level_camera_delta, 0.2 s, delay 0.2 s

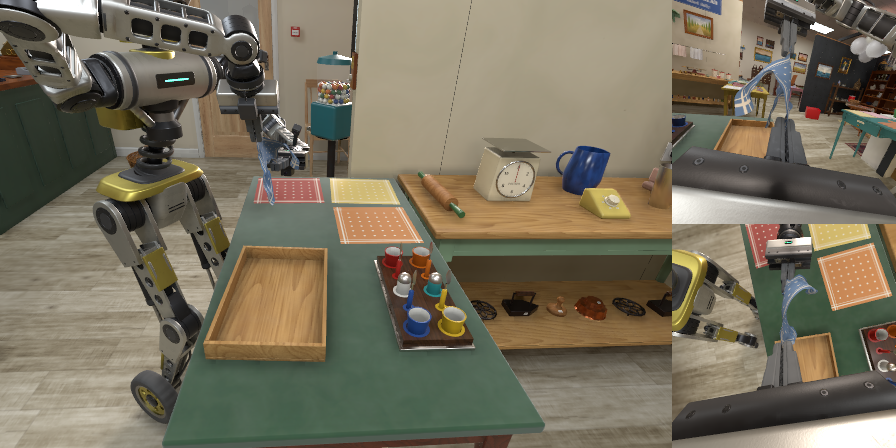R -163 203 786, 0 88 47, 100 -3 6, 2. L -145 321 930, -20 -10 -98, -98 5 19, 2. Base. Camera 543, 2 46 89, 100 -4 0

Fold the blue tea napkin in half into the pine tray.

R497498499501512501498 L503498510501501502498 B500500500
